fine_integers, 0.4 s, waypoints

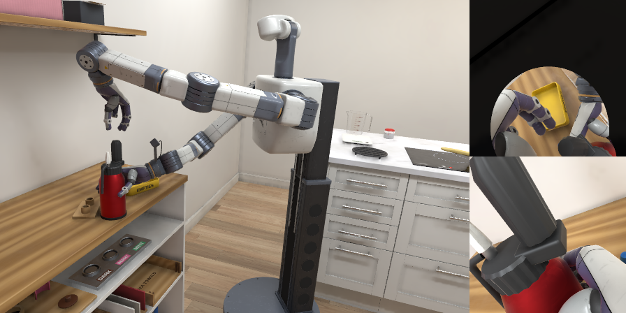R 671 155 89, 57 72 -41, 79 -62 0, 71, tips 15 7 125, 20 93 126, 3 93 125, -13 93 122, -28 92 108. L 651 115 293, 13 16 -98, 59 78 21, 46, tips 15 -17 124, 24 -77 125, 6 -78 125, -10 -40 66, -21 -39 59. Base. Camera 567 1256 546, -25 -92 -29, -97 25 6
67063,15486,8929,-20712,-10068,-13406,7068,1467,686,12452,2045,9251,12613,342,9258,12529,-1313,9348,12181,-2795,9176,10823,65061,11516,29270,9755,28998,3039,4559,1506,-1659,12403,2353,-7680,12520,611,-7758,12486,-970,-4004,6640,-2148,-3896,5933,0,0,0

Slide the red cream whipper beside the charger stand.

66956,15476,9005,-20732,-10081,-13382,5530,1756,5167,11456,2145,7627,12718,376,7547,12413,-1267,8386,12236,-2794,9172,10825,64948,11492,28809,9740,28980,3059,4584,1516,-1645,12404,2363,-7699,12506,609,-7774,12490,-972,-4006,6647,-2132,-3895,5918,19,0,-4
